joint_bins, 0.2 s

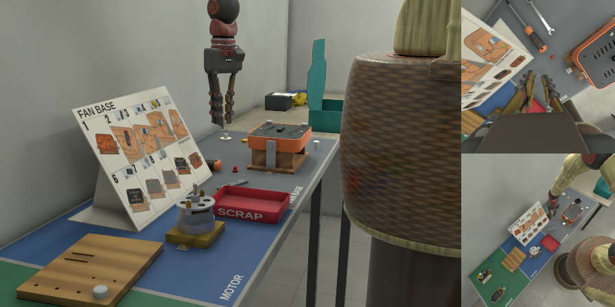R joints 6 22 42 91 2 24 20, 549 -48 173, 0 1 -100, -47 -88 -1, 19. Torso joints 413. Base. Camera -88 995 414, 49 -83 -27, -86 -51 0

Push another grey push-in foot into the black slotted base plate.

147 127 128 129 128 128 109 26 128 128 128 128
